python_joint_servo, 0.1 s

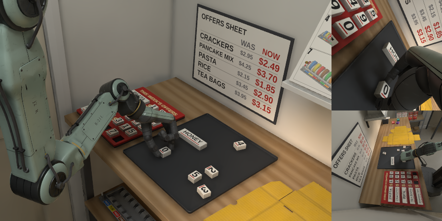R joints -46 -6 110 -36 -78 19, 457 203 25, 14 -39 -91, 95 30 1, 20, tips 19 29 149, 20 84 150, 8 52 89, -13 48 80. Torso joints 738. Camera 100 -685 775, 32 78 -53, 93 -36 2
arm.servo_j([-0.795, -0.110, 1.928, -0.629, -1.369, 0.330])
arm.gripper.move(0.020)
arm.move_thumb(0.019, 0.029, 0.149)
arm.move_index(0.020, 0.084, 0.150)
arm.move_middle(0.008, 0.052, 0.089)
arm.move_ring(-0.013, 0.048, 0.080)
torso.move(0.738)

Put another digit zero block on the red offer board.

arm.servo_j([-0.794, -0.110, 1.927, -0.629, -1.366, 0.331])
arm.gripper.move(0.012)
arm.move_thumb(0.019, 0.035, 0.149)
arm.move_index(0.020, 0.078, 0.150)
